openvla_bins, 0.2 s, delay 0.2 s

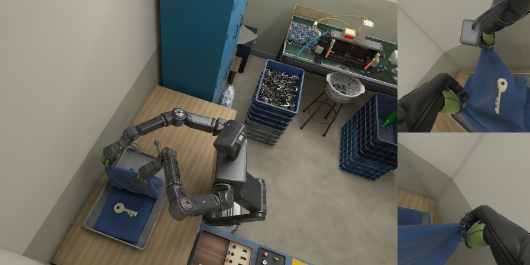R -492 174 1488, -39 68 62, -68 24 -69, 1, tips 18 43 122, 25 61 126, 4 58 127, -13 50 121, -28 52 110. L -295 240 1466, -24 58 78, 85 -26 46, 0, tips 17 -47 122, 17 -60 126, 4 -56 125, -13 -51 121, -27 -52 109. Base. Camera 2490, 9 -53 -84

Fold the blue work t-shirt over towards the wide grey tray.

124 141 126 127 127 129 0 128 128 128 128 128 128 128 128 128 128 128 128 128 128 128 124 140 127 127 126 129 0 128 128 128 128 128 128 128 128 128 128 128 128 128 128 128 128 128 128
